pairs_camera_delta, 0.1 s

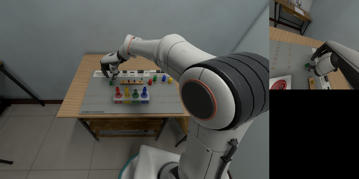R -151 -84 747, -7 61 79, -83 -47 29, 6, tips 30 43 177, 30 90 178, 8 51 102, -13 47 96, -28 48 88. Camera 1435, 0 -63 -78

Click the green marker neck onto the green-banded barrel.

position x=-4 y=+4 z=+17 rotation rx=+0.7 ry=-0.2 rz=+0.4 grip=-1 thumb thumb_x=+1 thumb_y=-1 thumb_z=+1 middle middle_x=+0 middle_y=+0 middle_z=+1 ring ring_x=+0 ring_y=+0 ring_z=-1 little little_x=+2 little_y=+1 little_z=+0
